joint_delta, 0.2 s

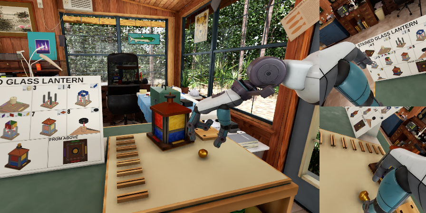R joints -18 92 60 123 92 -52 3, 634 -373 77, 9 5 -99, 84 54 10, 34, tips 22 20 153, 22 96 155, 8 54 93. L joints 143 45 -69 104 78 -99 55, 740 171 348, 0 0 -100, -100 0 0, 119, tips 22 14 152, 30 -130 154, 6 -130 154. Torso joints 286. Base. Camera 319 20 311, 79 -55 -26, -57 -82 0

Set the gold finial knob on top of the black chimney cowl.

R505504498528419483565491t500507500i500495500m500500500 B500500500
